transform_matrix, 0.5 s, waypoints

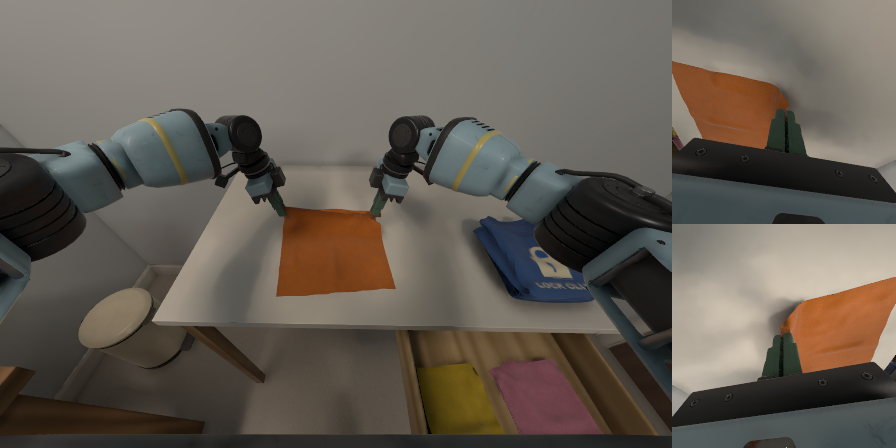R 643 -105 889, -2 23 -97, -100 -5 1, 2. L 637 143 894, -2 -26 -97, 100 5 -4, 2. Base. Head 0 46. Camera 202 0 1291, 70 0 -72, 0 -100 0
right matrix: 0.044 -0.999 -0.025 0.643 -0.971 -0.049 0.232 -0.105 -0.233 0.014 -0.972 0.889; gripper: 0.002
left matrix: -0.061 0.998 -0.024 0.637 0.965 0.053 -0.258 0.143 -0.256 -0.039 -0.966 0.894; gripper: 0.002
base: 0.000 0.000 0.000
head: 0.000 0.801

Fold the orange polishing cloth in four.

right matrix: 0.079 -0.996 0.051 0.615 -0.969 -0.065 0.240 -0.108 -0.236 -0.069 -0.969 0.911; gripper: 0.005
left matrix: -0.076 0.995 0.065 0.602 0.962 0.091 -0.257 0.139 -0.262 0.043 -0.964 0.922; gripper: 0.000
head: -0.001 0.801
